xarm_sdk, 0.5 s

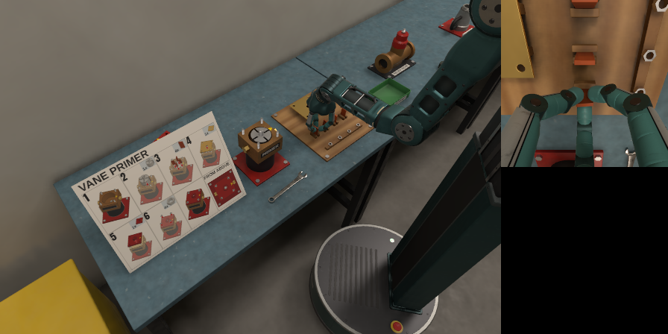R 352 -266 43, 0 0 -100, -34 94 0, 9, tips 0 -10 153, 12 7 153, -12 7 153. Base. Camera 395 659 950, 14 -60 -78, -98 -19 -2
arm.set_servo_cartesian([351.9, -265.6, 43.2, 180.0, 0.3, -160.1])
arm.set_gripper_position(50)
arm.move_thumb(0.0, -10.4, 152.7)
arm.move_index(11.9, 6.9, 152.5)
arm.move_middle(-12.0, 6.9, 152.8)
base.move(0.0, 0.0, 0.0)

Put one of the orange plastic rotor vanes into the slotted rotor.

arm.set_servo_cartesian([352.4, -265.2, 71.0, 180.0, 0.3, -160.1])
arm.set_gripper_position(0)
arm.move_thumb(0.0, -1.1, 148.9)
arm.move_index(0.8, 0.8, 147.2)
arm.move_middle(-0.3, 0.0, 147.0)
base.move(-0.2, 0.0, 0.0)
